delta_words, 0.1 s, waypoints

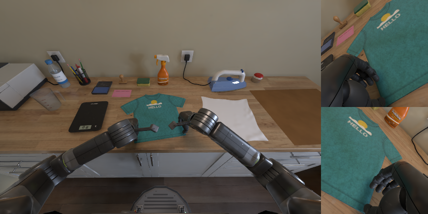R 114 527 334, 0 100 0, -16 0 99, 31, tips 15 24 124, 21 70 126, 4 70 125, -12 71 122, -28 73 109. L -121 527 295, 0 100 0, 16 0 -99, 31, tips 15 -24 125, 21 -70 125, 4 -70 126, -12 -71 122, -28 -73 109. Base. Head 0 48. Camera 1479, 0 74 67, 100 0 0

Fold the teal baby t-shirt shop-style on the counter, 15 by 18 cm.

R left 3 down 6 away 1 tipaway 0 open 1t500500500i500500500m500500500r500500500l500500500 L right 3 down 6 tipaway 0 open 1t500500500i500500500m500500500r500500500l500500500 B499500500 E499499
